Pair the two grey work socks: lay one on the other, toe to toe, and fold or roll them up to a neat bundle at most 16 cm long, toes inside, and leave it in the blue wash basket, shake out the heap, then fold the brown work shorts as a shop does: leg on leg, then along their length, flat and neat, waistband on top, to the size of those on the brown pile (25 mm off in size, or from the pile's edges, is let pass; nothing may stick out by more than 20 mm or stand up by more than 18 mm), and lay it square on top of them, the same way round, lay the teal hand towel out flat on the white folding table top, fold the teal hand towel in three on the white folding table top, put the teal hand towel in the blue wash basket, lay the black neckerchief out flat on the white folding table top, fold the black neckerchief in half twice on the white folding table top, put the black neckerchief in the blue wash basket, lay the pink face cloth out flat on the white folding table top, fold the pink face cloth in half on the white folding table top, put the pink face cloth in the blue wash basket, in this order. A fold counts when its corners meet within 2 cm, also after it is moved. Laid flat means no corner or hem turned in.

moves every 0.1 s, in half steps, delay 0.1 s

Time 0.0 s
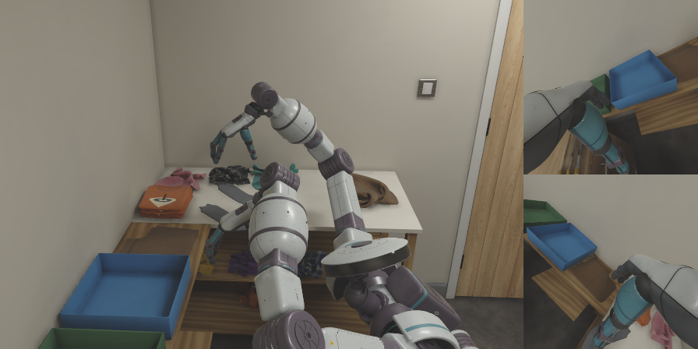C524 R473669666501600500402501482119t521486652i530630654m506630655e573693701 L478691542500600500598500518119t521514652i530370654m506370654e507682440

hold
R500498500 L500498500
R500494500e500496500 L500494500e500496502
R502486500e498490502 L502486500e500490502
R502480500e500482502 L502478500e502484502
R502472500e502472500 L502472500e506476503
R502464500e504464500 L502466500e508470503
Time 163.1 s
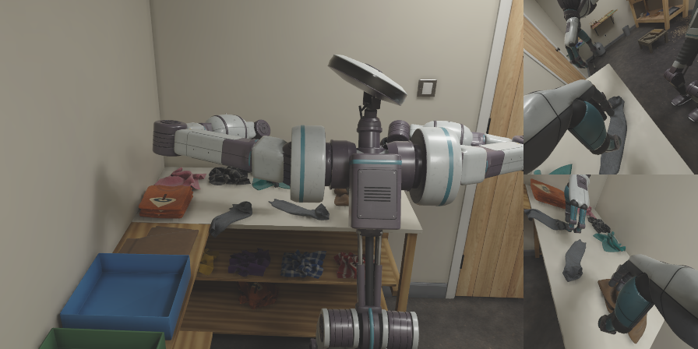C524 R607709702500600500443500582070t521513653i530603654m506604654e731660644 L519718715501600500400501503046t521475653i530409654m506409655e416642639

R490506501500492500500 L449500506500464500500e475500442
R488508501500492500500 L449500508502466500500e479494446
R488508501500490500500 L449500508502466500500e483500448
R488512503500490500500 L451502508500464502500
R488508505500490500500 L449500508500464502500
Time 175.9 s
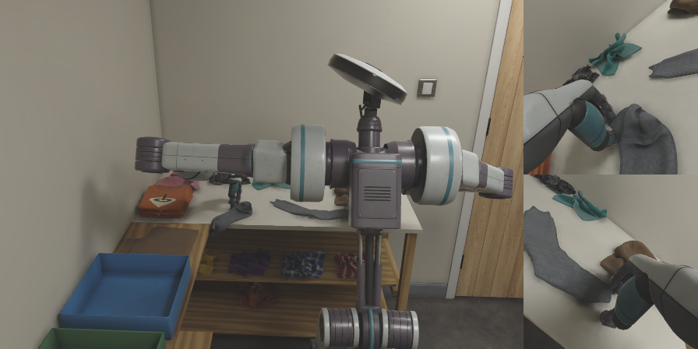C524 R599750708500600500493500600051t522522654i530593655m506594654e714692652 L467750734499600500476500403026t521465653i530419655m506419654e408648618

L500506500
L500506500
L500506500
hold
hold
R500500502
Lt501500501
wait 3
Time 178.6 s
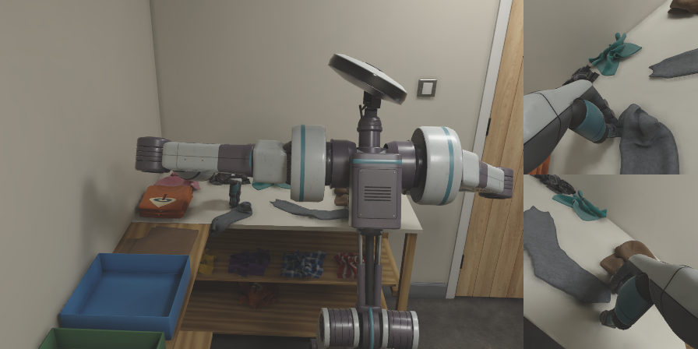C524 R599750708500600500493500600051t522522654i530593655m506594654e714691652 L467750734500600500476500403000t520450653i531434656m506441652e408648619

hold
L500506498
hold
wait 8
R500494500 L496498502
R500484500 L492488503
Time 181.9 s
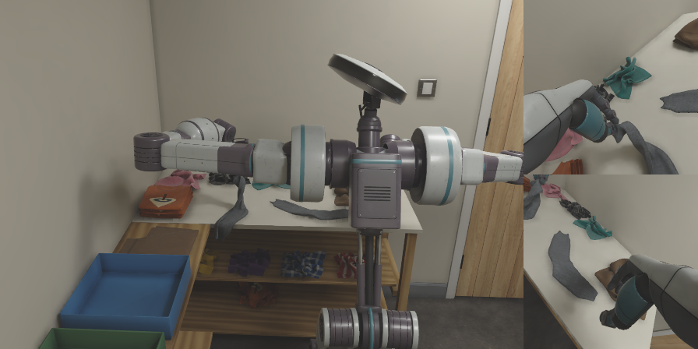C524 R605720699500600500472500596051t522522654i530593655m506594654e725674647 L470715741500600500476500403000t519448652i533435655m506441653e408644617

hold
hold
hold
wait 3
R506500499 L500490498
R510498499 L501476494
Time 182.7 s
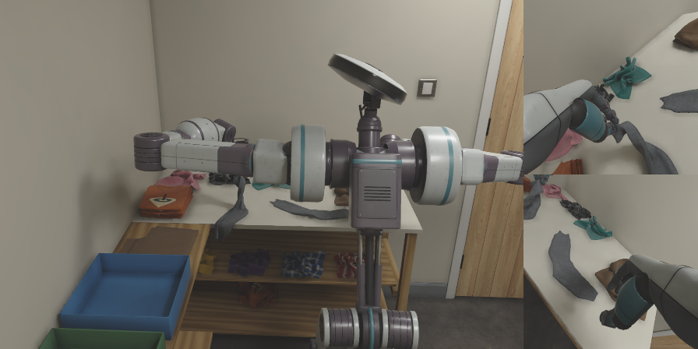C524 R605720699500600500472500596051t522522654i530593655m506594654e726674647 L470715741500600500476500403000t519448652i533435655m506441653e408644616

R518494500e511484487 L501456490
R524492500 L503444488
R530488501 L503430486
R532488501 L505424484
R534486503 L507420485
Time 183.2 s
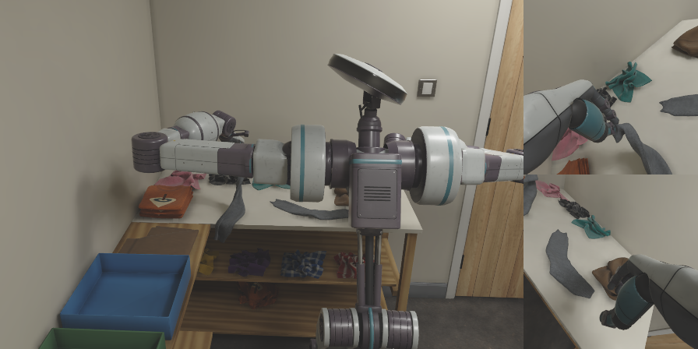C524 R611718699500600500472500596051t522522654i530593655m506594654e730670641 L471701738500600500476500403000t519448652i533435655m506441653e407643613

R536486503 L511422485
R536484503 L511424487
R536484503 L513424487
R536482503 L513424487
R538482503500498500500 L515426487
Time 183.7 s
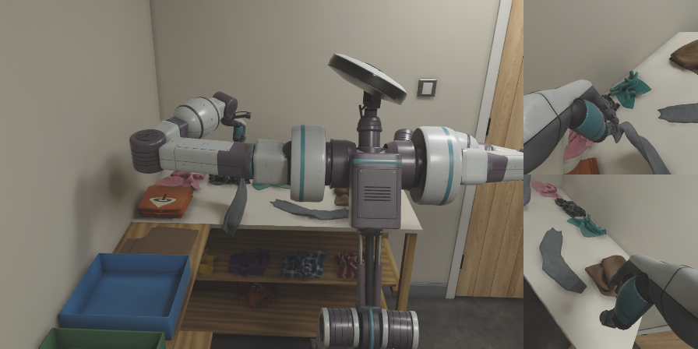C524 R620714700500600500472500596051t522522654i530593655m506594654e736665632 L474681734500600500476500403000t519448652i533435655m506441653e407641612

R542480506500492498500 L517422487
R544476506500488498500 L523418486
R545472508500486500500e524464452 L529416487500500502500e506474521
R547472508500486500500 L535414487
R547472508500486500500 L539410487
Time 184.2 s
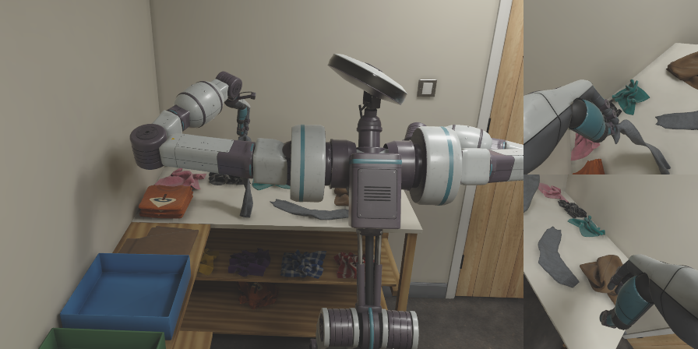C524 R631708702500600500464500593051t522522654i530593655m506594654e742658621 L479661731499600500476500403000t519448652i533435655m506441653e408636616

R545472508498486500500 L543418486
R541474510498486500500 L545434488
R537474509500484500500 L547444488
R532480507502486502500 L549460490
R526486504502488502500 L551472490
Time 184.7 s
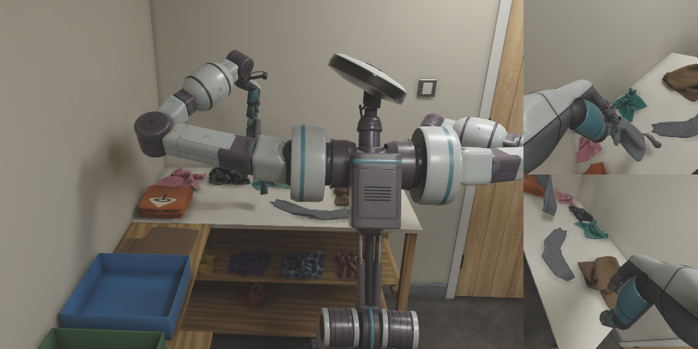C524 R642701704500600500451500587051t522522654i530593655m506594654e746653611 L491642727499600500476500403000t519448652i533435655m506441653e411630625

R522490502504492502500 L555484491e513476529
R520490504506494505500 L557488493e514472527
R520492502508494505500 L559490493
R520490502508494505500 L563490492
R518492502508494505500 L567492490
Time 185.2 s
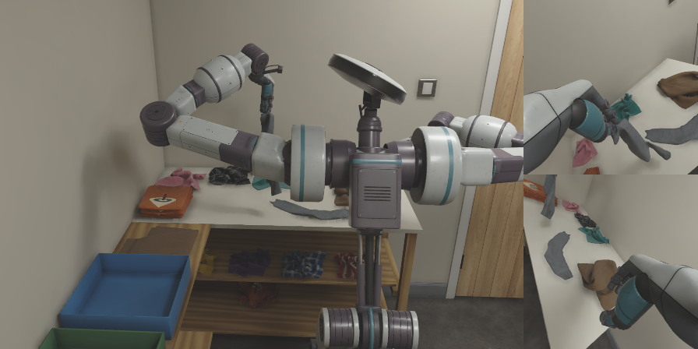C524 R647698705497600505445494584051t522522654i530593655m506594654e748651603 L506638725499600500476500403000t519448652i533435655m506441653e415623634

R516492501506494505500 L569492490500500498500
R516494501505494507500 L573494492e525472540
R516494501507496507500 L577494493e530466545
R516496501508496505500 L581494491e536464549
R512496499508494505500 L583494489e540464552
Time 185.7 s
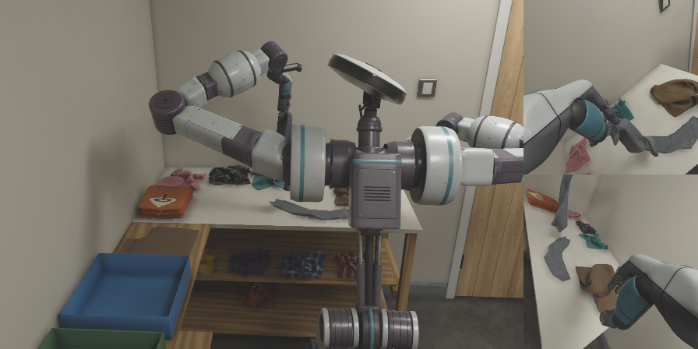C524 R651696705492599511442487580051t522522654i530593655m506594654e749649596 L524636723500600500476500403000t519448652i533435655m506441653e423616645

R512496501506494505500 L587496492e543464554
R510496501505494507500 L589496492e547462554
R508498501507494507500 L593500492
R508498501508494505500 L595496492
R506498499506496505500 L589498492
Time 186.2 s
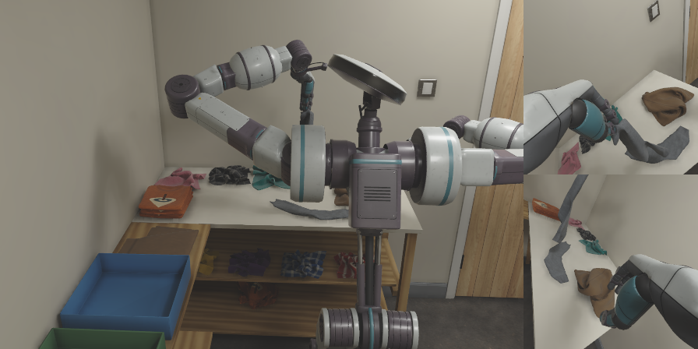C524 R653695706487598516438479576051t522522654i530593655m506594654e750648590 L548636720499600500476500403000t519448652i533435655m506441653e436606660

R504500498506496505500 L577498493e554468545
L559500495e543472532
R500500498502498502500 L543500496
R498500500502498502500 L520500498
L506500501
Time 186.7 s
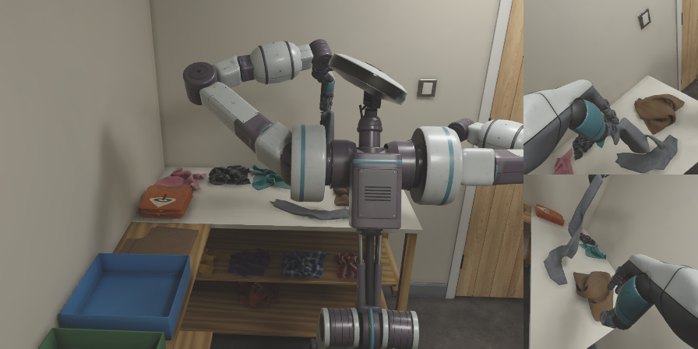C524 R654695705483597519437475573051t522522654i530593655m506594654e750647588 L564635719499600500476500403000t519448652i533435655m506441653e446600669

hold
R500498500
hold
hold
hold
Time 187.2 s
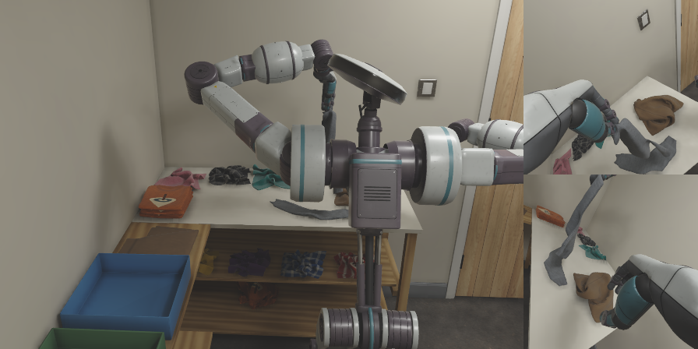C524 R654695706483597519437474573051t522522654i530593655m506594654e750647588 L564635719500600500476500403000t519448652i533435655m506441653e446600669

hold
hold
hold
hold
hold
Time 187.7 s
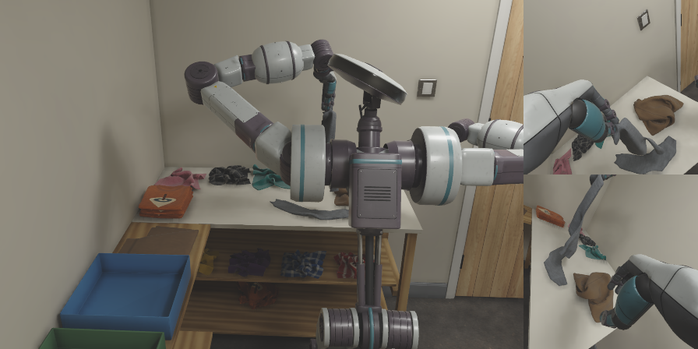C524 R654695706483597519437474573051t522522654i530593655m506594654e750647588 L564635719500600500476500403000t519448652i533435655m506441653e446600669

hold
hold
hold
hold
hold
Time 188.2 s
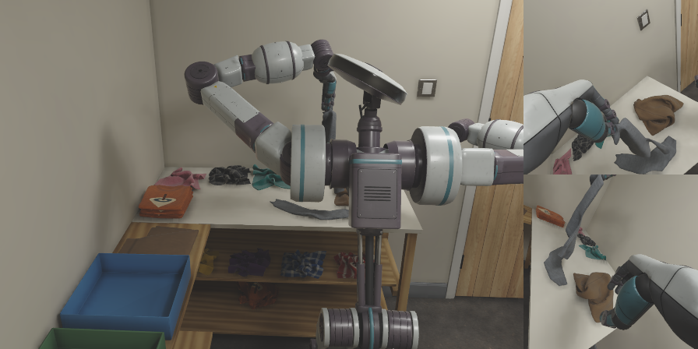C524 R654695706483597519437474573051t522522654i530593655m506594654e750647588 L564635719500600500476500403000t519448652i533435655m506441653e446600669

hold
hold
hold
hold
hold
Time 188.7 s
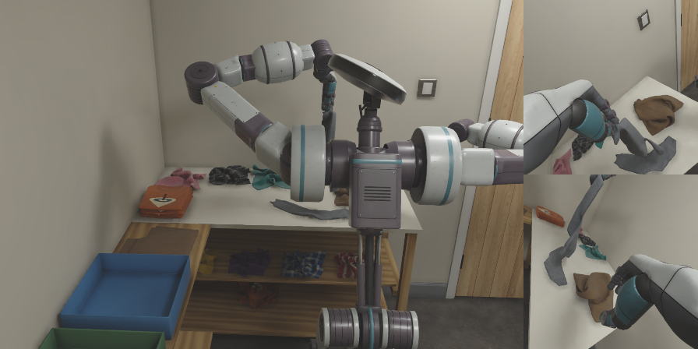C524 R654695706483597519437474573051t522522654i530593655m506594654e750647588 L564635719500600500476500403000t519448652i533435655m506441653e446600669

hold
hold
hold
hold
hold
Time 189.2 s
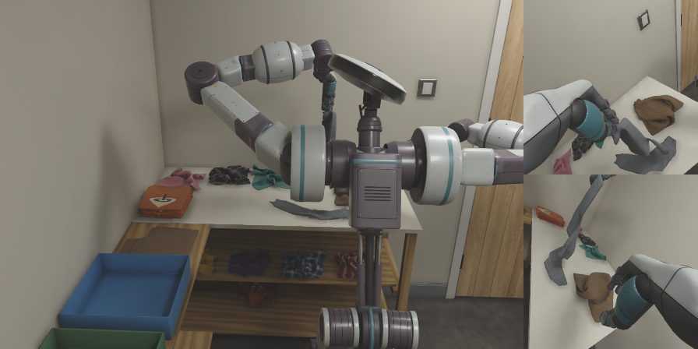C524 R654695706483597519437474573051t522522654i530593655m506594654e750647588 L564635719500600500476500403000t519448652i533435655m506441653e446600669

hold
hold
hold
hold
hold
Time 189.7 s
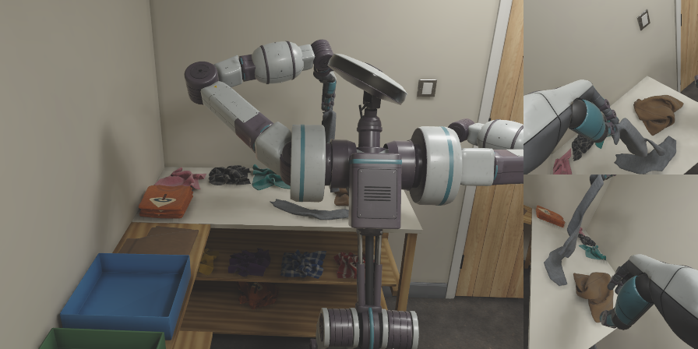C524 R654695706483597519437474573051t522522654i530593655m506594654e750647588 L564635719500600500476500403000t519448652i533435655m506441653e446600669

hold
hold
hold
hold
hold
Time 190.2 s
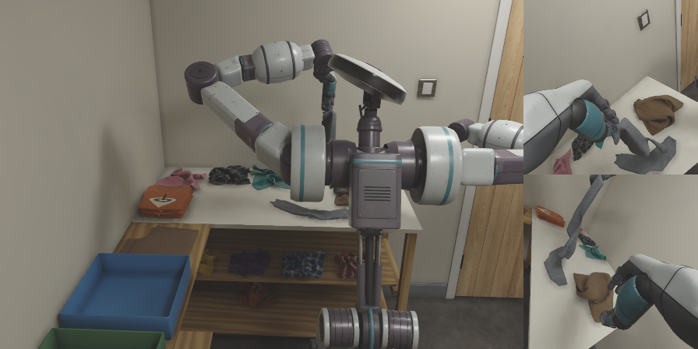C524 R654695706483597519437474573051t522522654i530593655m506594654e750647588 L564635719500600500476500403000t519448652i533435655m506441653e446600669

hold
hold
hold
hold
R498502502498502502500i500501500
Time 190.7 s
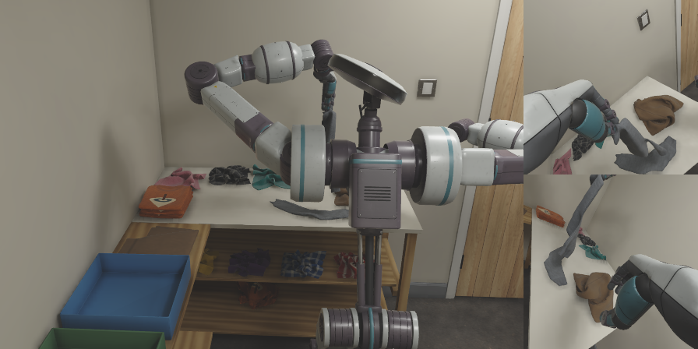C524 R654695706483597519437474573051t522522654i530593655m506594654e750647588 L564635719500600500476500403000t519448652i533435655m506441653e446600669

R495506506493506505500t500496500i500504500m500504501 L500498502502498500500
R493508509489510509500t500493500i500508500m500508501 L501498506502496500500
R491510511487514513500t500490500i500510500m500510500 L503498508500496500500
R487514513485516515500t500491500i500509500m500508500 L505498510500494500500
R485516513482518517500i500505500 L505496510500494500500
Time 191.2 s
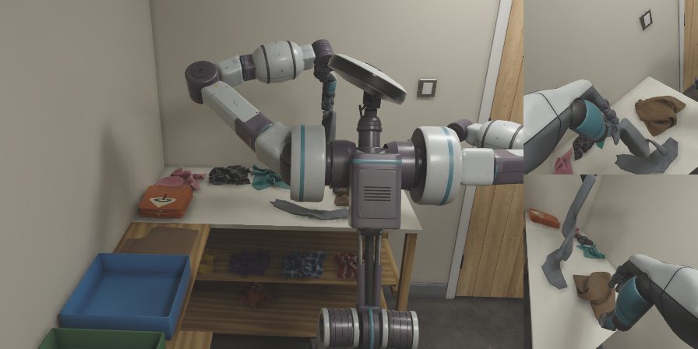C524 R652697707477596513445476580068t521514654i530602655m506602655e749649592 L565635720500600500478500402000t519448652i533435655m506441653e447600669

R485516513482520519500m500502500 L505496510500494500500
R485514513482520519500 L503496510500492500500
R483514513482520519500 L503496510500492500500
R483514511482520519500 L503496510500494500500
R483516509482520519500 L505496510500494500500
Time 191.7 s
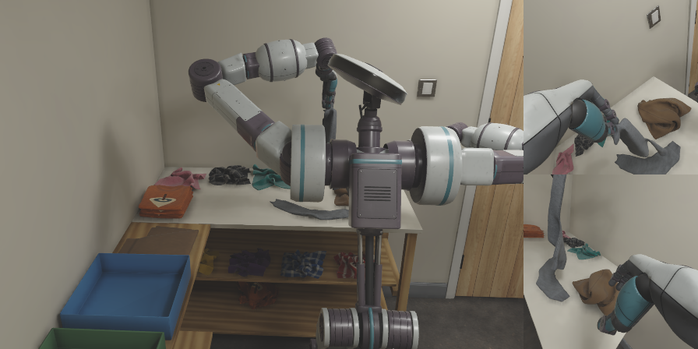C524 R647701710463593502463483591075t521510654i530606655m506606655e749652597 L566634723500600500485500401000t519448652i533435655m506441653e450598671

R481514506482520517500 L505496510500492500500
R481514506480520516500 L505496510502492500500
R481514506480520518500 L503496510502494500500
R482516504482520519500e497502514 L503496510500494500500
R480514502486520519500 L503496510500492500500
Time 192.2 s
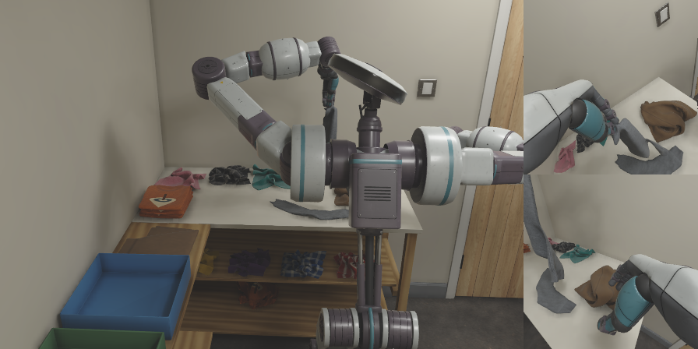C524 R642704712448585495482495598075t521510654i530606655m506606655e748654601 L567633726500600501491501400000t519448652i533435655m506441653e453597673

R480512500492520519500 L505496510500492500500
R480514496500522522500 L505496510500492500500
R481516492504524522500 L505496510500490500500
R479516490506522525500 L505496510502490500500e514486503
R477514490506522525500 L505496512502490500500
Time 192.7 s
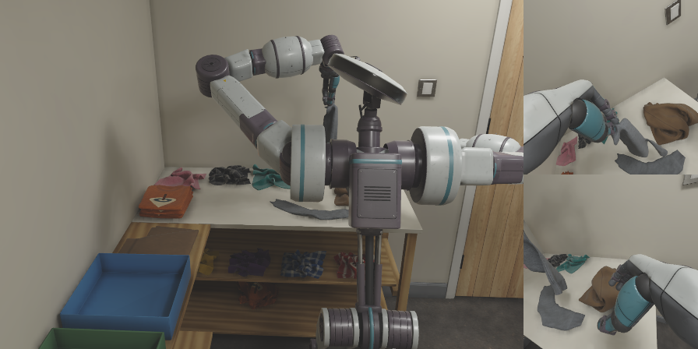C524 R636707712433574504503497600075t521510654i530606655m506606655e748656598 L568632729500600500499500400000t519448652i533435655m506441653e456595674

R477514488506522525500 L505496512500490500500
R475514486504522524500 L505496512500490500500
R475516488504522524500 L507496513500490500500
R473514488504524524500 L505496510500490500500t506471487
R473514488504524524500 L505496510500490500500
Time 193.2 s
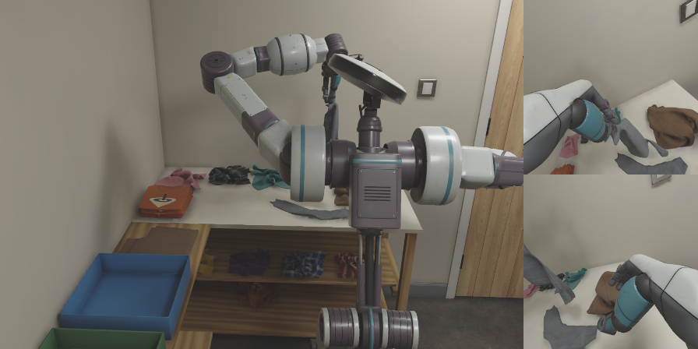C524 R629710709421558521523496597075t521510654i530606655m506606655e748663595 L569631732500600501508501400000t519448652i533435655m506440653e460592676

R471512489506524525500e490552499 L503496508500490500500
R471512491506524523500 L503498508500490500500
R470510493506522523500 L503498506500490500500
R470512495506522525500 L502498504502490500500
R468512497508524523500
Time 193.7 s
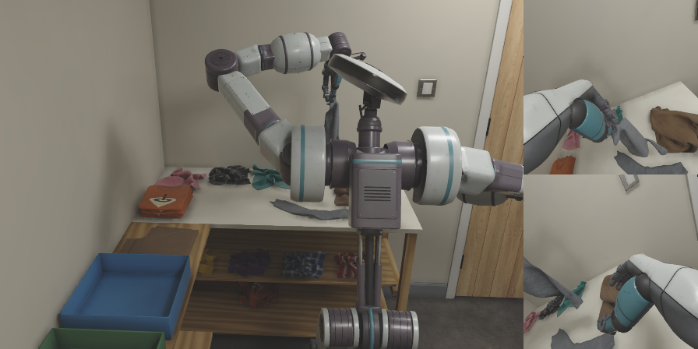C524 R622713708418540540543498590075t521510654i530606655m506606655e744679595 L570630734500600500517500401000t519448652i533435655m506440653e464591678

R464510497510526519500e458610500 L500500500500496500500
R462508499513526515500e445628491
R462510499513528515500e430642480
R462510499515528515500e412650470
R460510498515528515500e397652463
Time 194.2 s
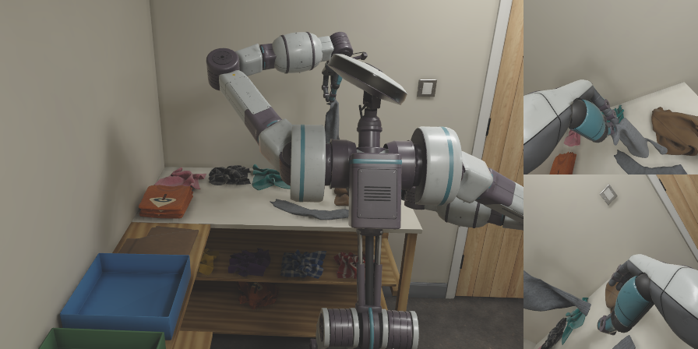C524 R613714708424522561562498578075t521510654i530606655m506606655e729711591 L570630734500600501519501402000t519448652i533435655m506440653e464590678

R458512498515528515500e379650455
R458510500513526515500e364642448
R460508498513524513500e360624443
R464506499511522511500e364602444
R472504500509518509500e388572454
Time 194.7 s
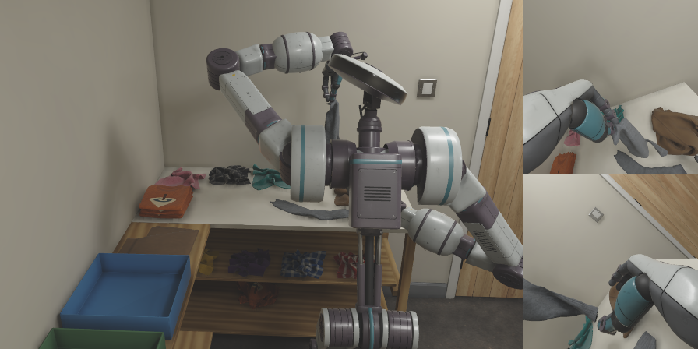C524 R604716708438506578578499562075t521510654i530606655m506606655e697743578 L570630734500600501519501402000t519448652i533435655m506440653e464591678

R482502500505512507500e417548466
R490504501
R496502500502502502500
hold
R500500500
